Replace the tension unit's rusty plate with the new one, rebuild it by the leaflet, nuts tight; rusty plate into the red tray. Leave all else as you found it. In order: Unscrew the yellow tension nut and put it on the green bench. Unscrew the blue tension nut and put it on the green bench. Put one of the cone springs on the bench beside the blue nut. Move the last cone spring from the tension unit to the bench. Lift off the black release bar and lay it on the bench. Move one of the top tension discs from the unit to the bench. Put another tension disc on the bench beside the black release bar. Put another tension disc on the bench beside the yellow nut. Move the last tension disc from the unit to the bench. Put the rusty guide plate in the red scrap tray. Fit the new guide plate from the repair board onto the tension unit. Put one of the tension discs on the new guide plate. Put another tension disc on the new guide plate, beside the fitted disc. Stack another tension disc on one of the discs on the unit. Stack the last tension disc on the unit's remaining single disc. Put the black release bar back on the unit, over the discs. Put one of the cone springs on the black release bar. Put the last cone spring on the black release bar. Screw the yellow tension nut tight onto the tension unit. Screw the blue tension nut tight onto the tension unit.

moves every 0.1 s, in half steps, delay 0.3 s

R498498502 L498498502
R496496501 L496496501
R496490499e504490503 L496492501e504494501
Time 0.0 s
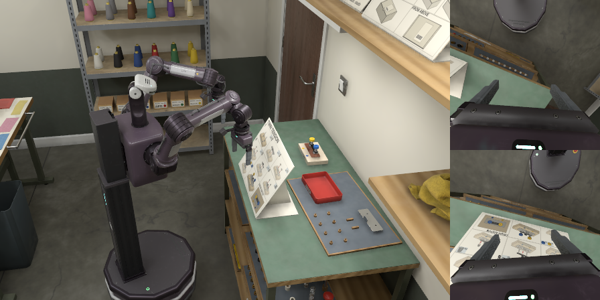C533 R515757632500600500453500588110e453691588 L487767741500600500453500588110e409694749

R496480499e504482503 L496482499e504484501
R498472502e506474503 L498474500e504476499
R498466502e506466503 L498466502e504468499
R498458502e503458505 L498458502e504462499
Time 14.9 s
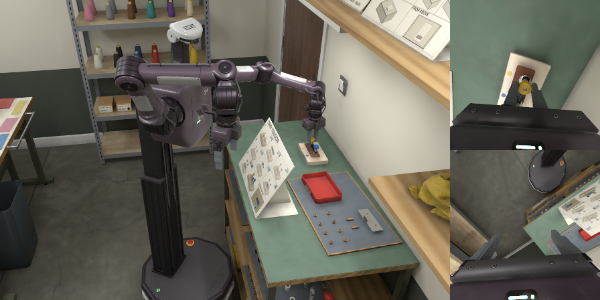C533 R499685526500600500539500592110e425620547 L612788718500600500584500555026e542697729

L496496498500384500500
L496496498500384500500e505506490
L496496498500392500510
L496496498500434500507
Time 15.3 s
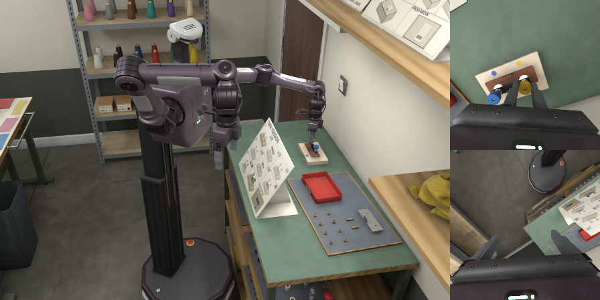C533 R499685526500600500539500592110e425620547 L612788718500600500522500598026e542699729

L496496498500476500500
hold
L497498500
hold
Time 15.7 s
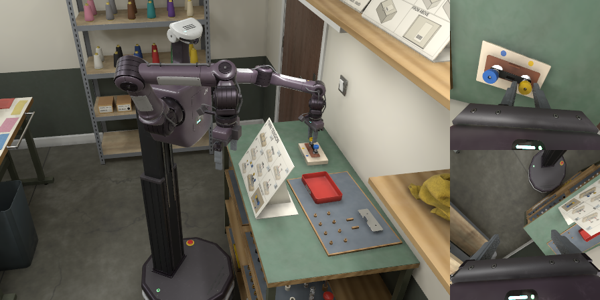C533 R499685526500600500539500592110e425620547 L612788718500600500461500592036e542700729

hold
hold
hold
hold
L496498498500550500500
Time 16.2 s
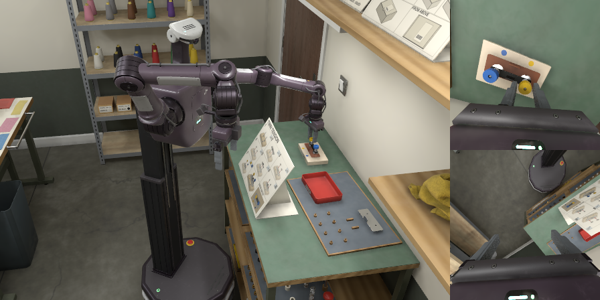C533 R499685526500600500539500592110e425620546 L612788718500600500460500592033e542700729

L496498498500600500500
L497496500499614498500
L497498500500614500500
L496498498500616500500
L496496498500616500500
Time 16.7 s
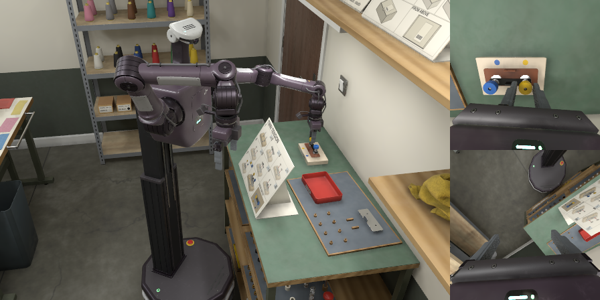C533 R499685526500600500539500592110e425620546 L612788718500600500507500600033e542700729

L497498500500616500500e505484493
L499498498499616498500
L497496500500616500500
L494496500500614500500
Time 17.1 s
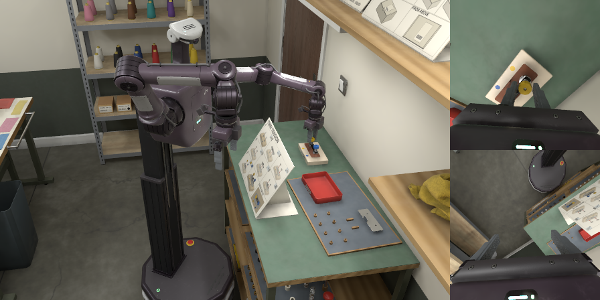C533 R499685526500600500539500592110e425620547 L612788718500600500588500548033e543696729

L496498498500616500500
L497498500500616497500
L499498498499616498500
L496498501500614500500
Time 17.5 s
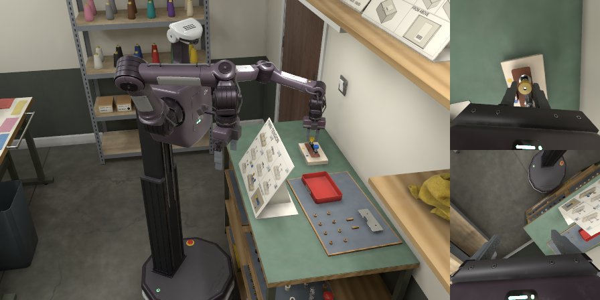C533 R499685526500600500539500592110e425620547 L612788718499600500593501463033e543694729

L496498498500614500500e506480489
L496498498500616500500
L499496498499616498500
L497496500499616498500
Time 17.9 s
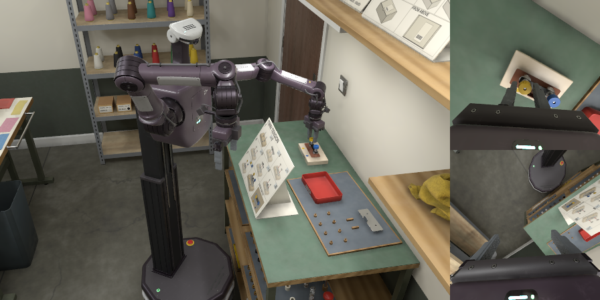C533 R499685526500600500539500592110e425620547 L612788718499600500531500405033e544691728

L497496500500616500500
L496498498500616500500
L497498500499614498500
L497498500499614498500
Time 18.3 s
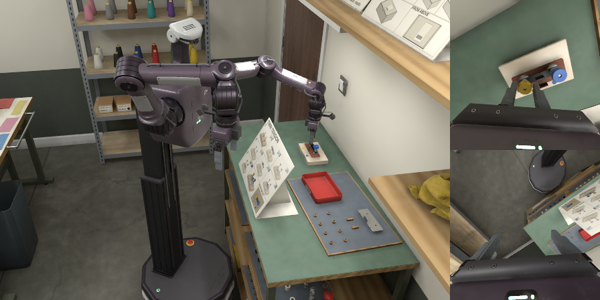C533 R499685526500600500539500592110e425620547 L612788718499600500445499416033e544688727

L496498498500616500500
L496498498502608499488
L497496500500566500500
L497496500500522500500
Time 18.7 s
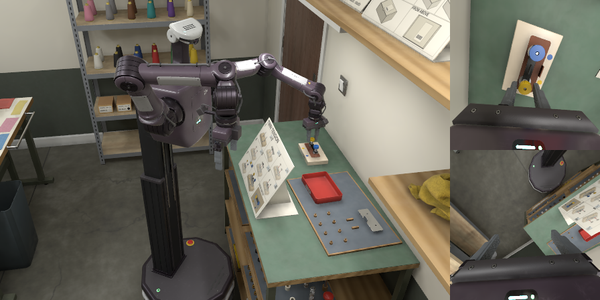C533 R499685526500600500539500592110e425620547 L612788718500600500402500478033e545685727

L497498500
hold
hold
hold
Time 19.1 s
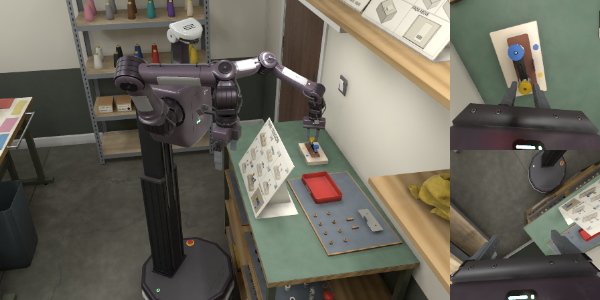C533 R499685526500600500539500592110e425620547 L612788718500600500402500519033e545683726

hold
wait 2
L496498498500492500494
L496498498500452500500
L496498498500408500500
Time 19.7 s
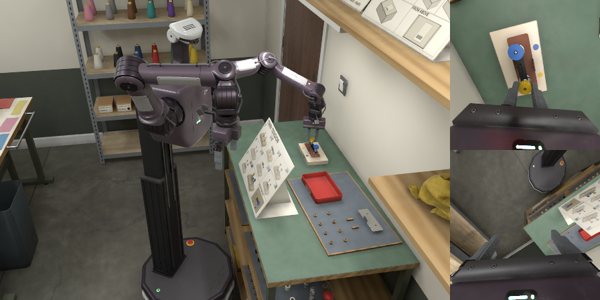C533 R499685526500600500539500592110e425620547 L612788718500600500402500519027e545683726

L496498498500388500500
L496498498500384500500
L496498498500384500500
L496498498500384500500
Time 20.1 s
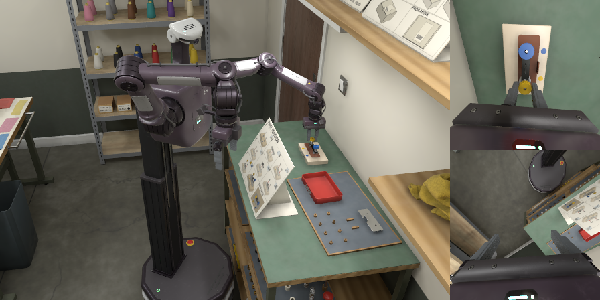C533 R499685526500600500539500592110e425620547 L612788718500600500402500482027e545685727

L496498498500384500500e503510495
L496498498500386500500
L496498498500384500500
L496496498500384500500
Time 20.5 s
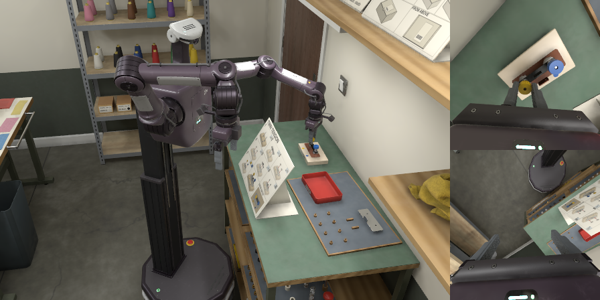C533 R499685526500600500539500592110e425620547 L612788718500600500461500408027e544689728

L496496498500384500500
L496496498500384500500
L496496498500384500500
L496496498500386500500
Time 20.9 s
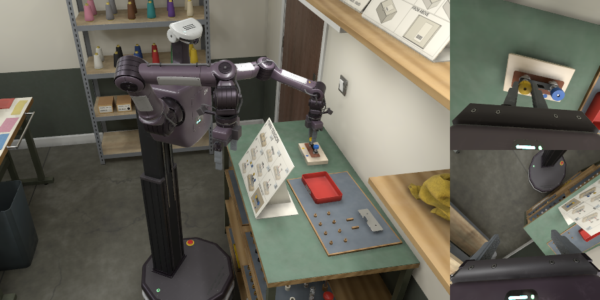C533 R499685526500600500539500592110e425620547 L612788718500600500537500407027e543691729

L496496498500384500500
L496496498500384500500
L496496498500384500500
L496496498498384501500e506506489
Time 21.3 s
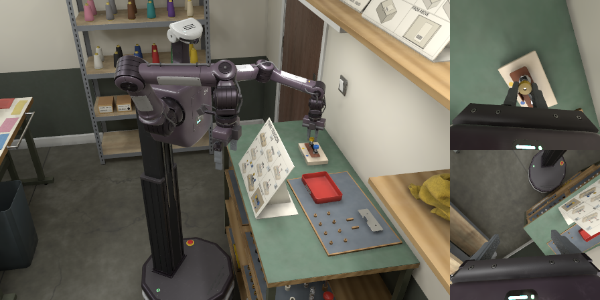C533 R499685526500600500539500592110e425620547 L612788718500600500598500480026e542695730

L496496498498386501500
L496496498500386500500
L496496498500384500500
L496496498500384500500
